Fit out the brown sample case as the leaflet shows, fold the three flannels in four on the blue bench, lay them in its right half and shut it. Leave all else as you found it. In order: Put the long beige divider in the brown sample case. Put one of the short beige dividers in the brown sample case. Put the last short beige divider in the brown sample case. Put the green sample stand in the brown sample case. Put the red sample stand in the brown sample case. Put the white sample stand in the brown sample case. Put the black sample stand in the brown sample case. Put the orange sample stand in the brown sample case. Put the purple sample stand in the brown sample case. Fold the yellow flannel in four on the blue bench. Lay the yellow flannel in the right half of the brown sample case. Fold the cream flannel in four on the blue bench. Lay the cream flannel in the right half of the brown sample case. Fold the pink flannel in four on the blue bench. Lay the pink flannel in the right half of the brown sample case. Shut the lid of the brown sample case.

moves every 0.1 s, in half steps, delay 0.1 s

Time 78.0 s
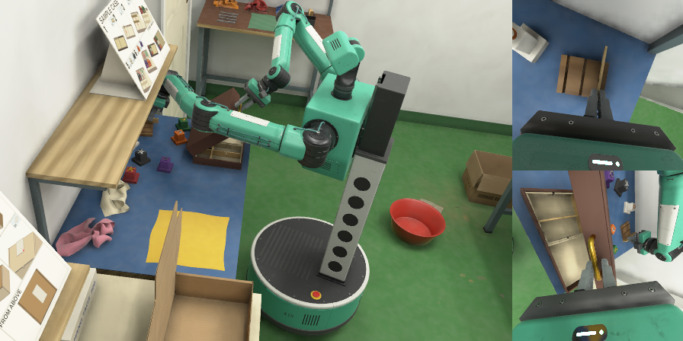C538 R518761689434575504425434504015e565689773 L424799709466594496486500599003e489737630

L523462492510504503500
R501498498 L529460488512506504500e491476450
L527466483514508503500
L525476475517508502500
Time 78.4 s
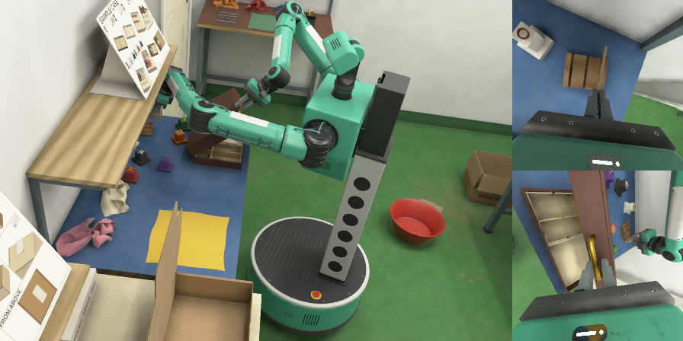C538 R518761689434575504425434504015e565689773 L429791707463593504490492599003e487732618

L519486460515508501500
L515486447514508503500
L509488437514510503500
L507490431515510501500e504508404
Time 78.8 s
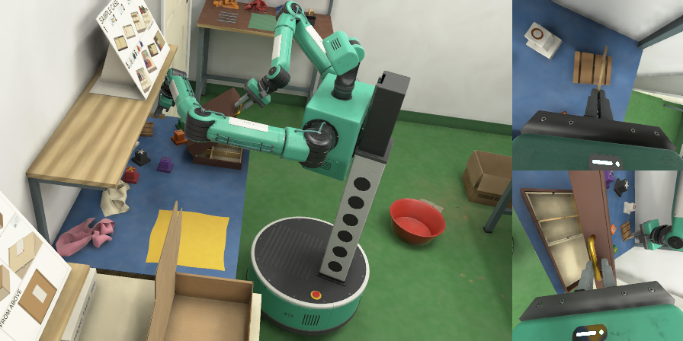C538 R518761689434575504425434504015e565689773 L432789700462591515496482598003e486732604

L508492427513508500500e509504407
L508490427512508502500
L507490431509508500500
L508492434504508500500
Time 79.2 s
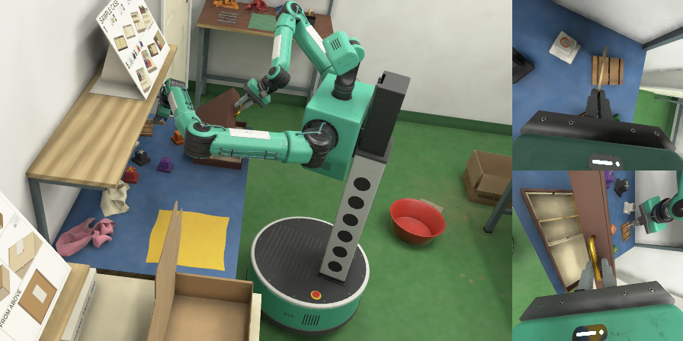C538 R518761689434575504425434504015e565689773 L434787682462588528503471596003e489734578

L509492437500506500500
L510492435496506498500
L510490435496506498500e519494451
Re501498498 L510492435496506498500
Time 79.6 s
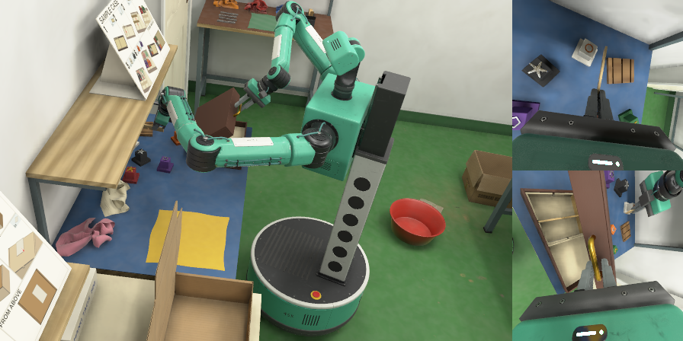C538 R518761689434575504425434504015e565689773 L435785670464588530507470595003e492735568

L510492435495506497500
R502496501 L510492435495506497500
R496494503 L511492438495504497500
R487484502499500497500 L514490440495504497500
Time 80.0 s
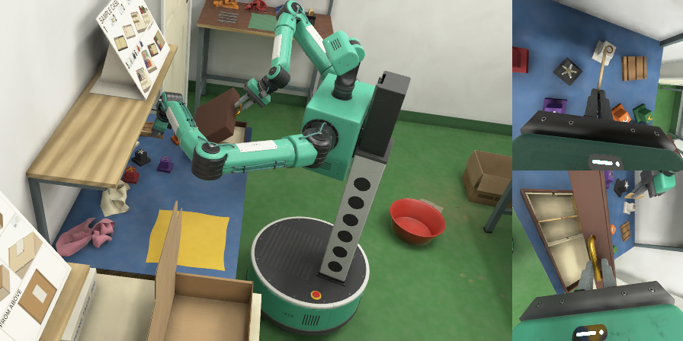C538 R518760689434575504425434504015e565688773 L437784656467590529511473596003e498734557

R478478502501500494500 L519490440494506499500
R469472504499500493500 L522492439493510501500
R460468503500500491500 L525490436491512500500
R456468506499500490500 L531490435489514499500
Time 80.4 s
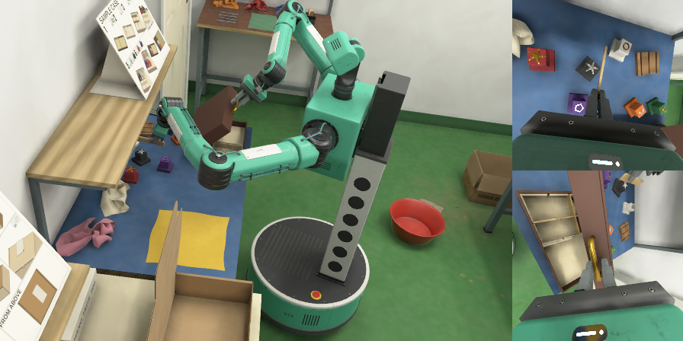C538 R511755689437578504422437504015e566688774 L441782641469591527517477596003e505734544

R452470504499500490500 L533488434489514499500
R452472506499502490500 L537490436489514499500
R450476505500500491500 L541492445489516499500
R450478505500500491500 L543494455488516501500
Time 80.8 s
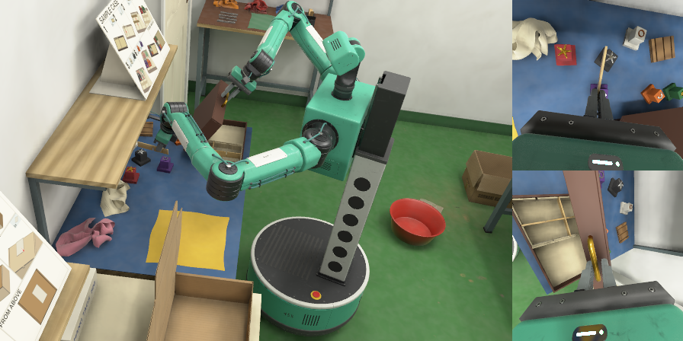C538 R502750689443582504418443505015e565689773 L447781628472593524526484595003e512735536

R447482506499500490500e482506483 L543494471488518501500e523496478
R447484506499500490500 L545496483491520500500e518494483
R447488506500500491500 L546498491494522499500
R447492506500500491500 L547498493496522500500
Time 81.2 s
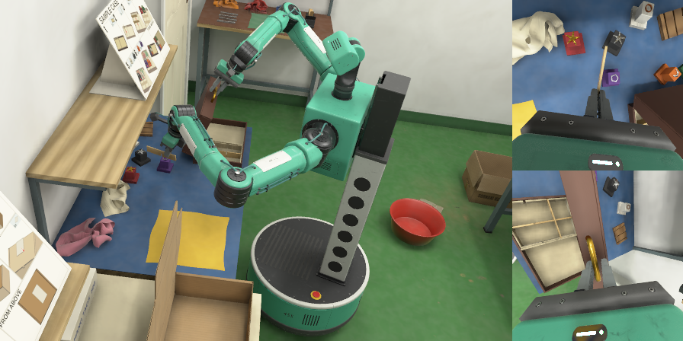C538 R490746690450587503414450505015e561690770 L456780621475595520539491592003e518735530

R445494505499500490500 L548498496495522502500
R445496505499500490500 L548498496495524502500
R446500507500500491500 L547498498496524500500
R447504506500500491500 L547498498496524500500
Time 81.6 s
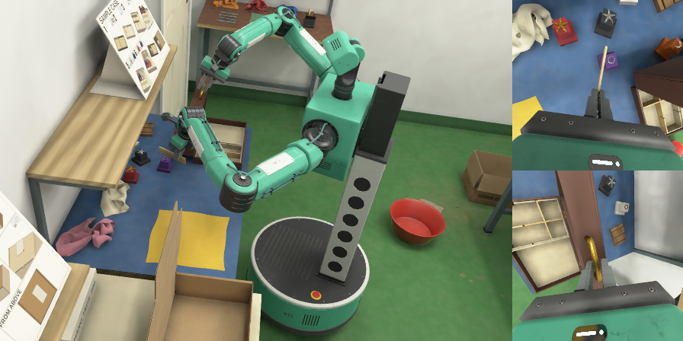C538 R478745691457590503410457505015e555694765 L466780620478595521554494584003e522735527

R450506505499500493500 L546498500495524502500
R457508504499500493500 L545498501495524502500
R469506504498500495500 L544498503496524500500
R480504503499500497500 L541498504496522500500
